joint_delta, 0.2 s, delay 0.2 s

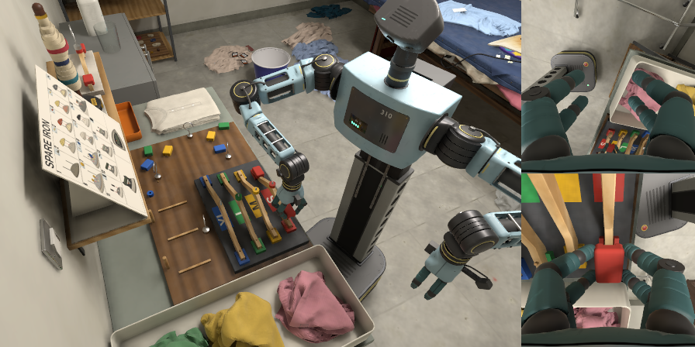R joints 76 34 -96 115 -107 82 100, 372 -74 126, 0 -1 -100, -95 30 0, 27, tips 18 -20 130, 19 23 131, -19 22 131, -19 -21 130. L joints 105 92 -94 123 -85 99 31, 360 380 292, 0 0 -100, 100 0 0, 54, tips 18 35 131, 19 -35 131, -19 -34 131, -19 35 131. Torso joints 791. Base. Camera 922 362 1091, -46 -48 -75, -74 68 2

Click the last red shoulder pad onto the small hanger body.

R474494482482466472497485t500525489i500461478m500462478r500537479 L500500500500500500499501i500499500m500500500r500500499 B500500500
